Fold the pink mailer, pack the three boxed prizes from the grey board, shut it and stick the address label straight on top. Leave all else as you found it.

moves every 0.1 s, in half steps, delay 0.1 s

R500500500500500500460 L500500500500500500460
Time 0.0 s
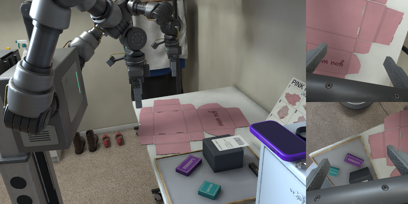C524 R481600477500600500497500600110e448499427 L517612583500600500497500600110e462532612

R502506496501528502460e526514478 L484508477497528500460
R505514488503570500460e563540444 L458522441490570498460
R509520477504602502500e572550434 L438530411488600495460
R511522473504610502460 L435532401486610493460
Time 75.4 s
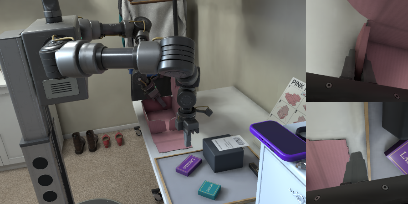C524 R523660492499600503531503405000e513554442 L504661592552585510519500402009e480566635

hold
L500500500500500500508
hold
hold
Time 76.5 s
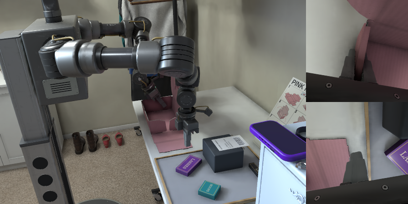C524 R523660492499600503531503405000e513554442 L504661592552585510519500402010e480566635

L501522502
hold
L501516502
L501508502
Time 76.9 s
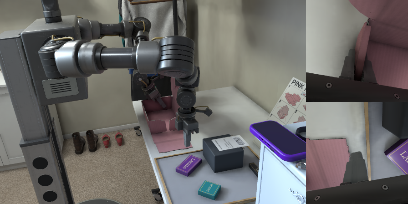C524 R523660492499600503531503405000e513554442 L504662592551585510519500402010e480567636

L501504502502500493490
L503502500
hold
hold
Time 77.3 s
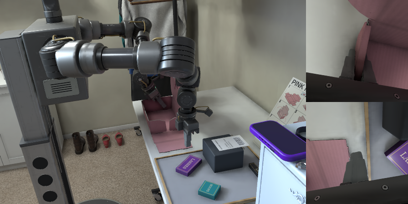C524 R523660492499600503531503405000e513554442 L504661592552585510519500402009e480567635

hold
hold
hold
R497524503500502500500
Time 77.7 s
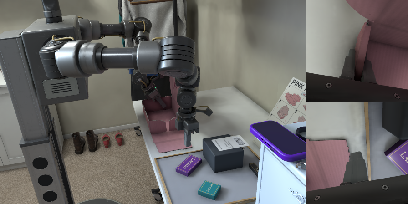C524 R523660492499600503531503405000e513554442 L504661592552585510519500402009e480567635

R494544505500504500500
R495546504
R500530503e500530503
R500514506e499524498
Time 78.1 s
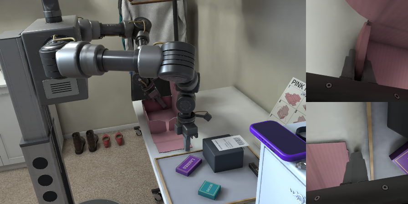C524 R523666493499600503529503404000e514559444 L504661592552585510519500402009e480567635

R498508510e499518498
R497508513e499516498
R496506517503500500500e501508504
R496500517505500496500e499502496
